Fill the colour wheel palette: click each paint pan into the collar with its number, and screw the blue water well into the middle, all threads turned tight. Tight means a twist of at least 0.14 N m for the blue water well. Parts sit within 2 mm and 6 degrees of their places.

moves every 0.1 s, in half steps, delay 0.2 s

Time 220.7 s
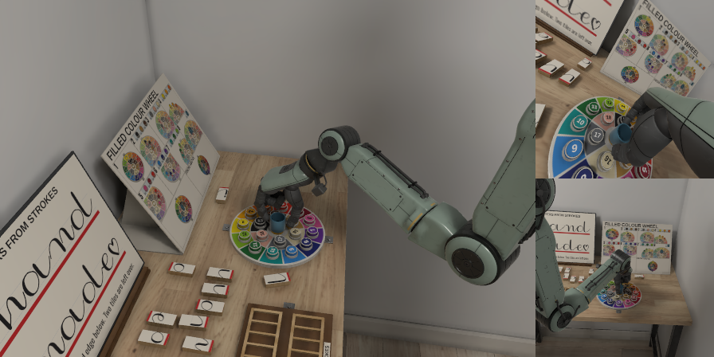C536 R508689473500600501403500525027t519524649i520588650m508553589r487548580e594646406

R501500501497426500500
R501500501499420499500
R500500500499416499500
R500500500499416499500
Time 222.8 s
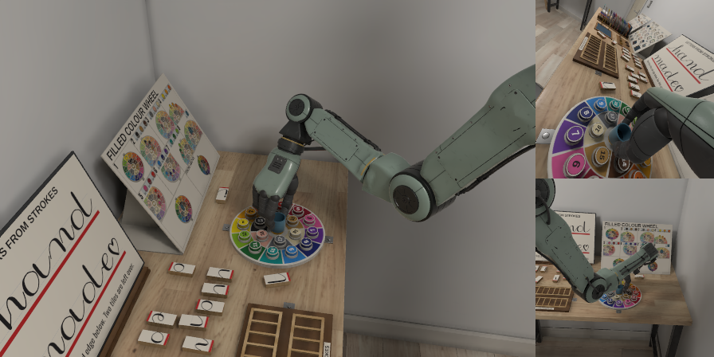C536 R508689473500600500437500423018t519530649i520582650m508553588r487548579e575636432

R500500500500572500500t503522494i503478494m500500496r500500496
R501500499501580501500m500500496
R501500499501582501500m500500496r500500497
R500500500500580500500m500500496r500501497
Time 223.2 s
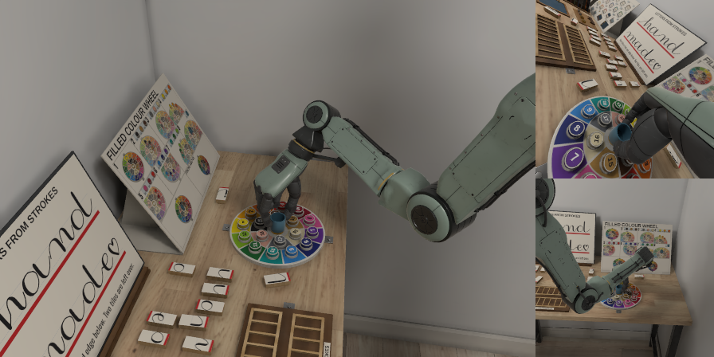C536 R508689474501600500410500457017t519531648i520581650m508553583r487548574e582641424

R500500500500574500500
R500500500503568500500m500500497r500501497
R499500499503564500500
R500498497503562500500m500501498r500501498
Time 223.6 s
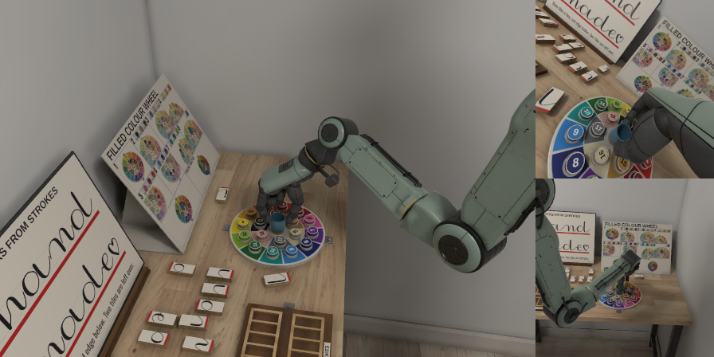C536 R508689474500600499401500515017t519531648i520581650m508553579r487549571e591645410

R500498500500560500500
R500500500500558500500m500501499r500502498
R500500500501558499500
R499498499501558499500
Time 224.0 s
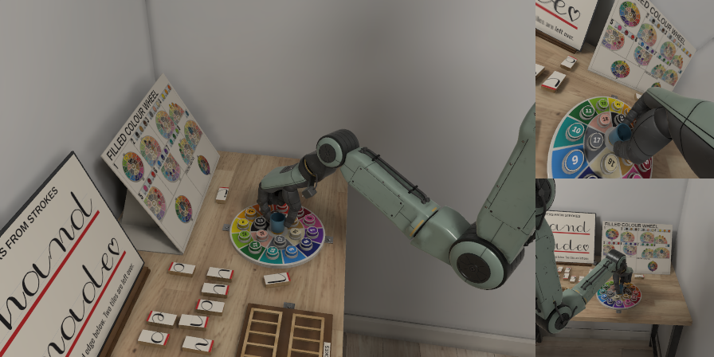C536 R508689474500600499418500558018t519530648i520581650m508554576r487550569e596647402

R499498499500558500500
R499500499500558500500
R500500500500560500500
R500498500500564500500
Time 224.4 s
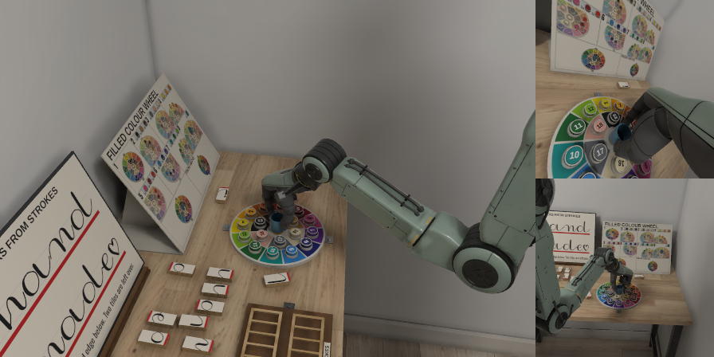C536 R509689474500600500451500587018t518530648i520581650m508554576r487552567e597647400

R499500499499564499500
R499500499499562499500t505522494i503479494
R500498500499558499500
R500498500499554499500t509521495
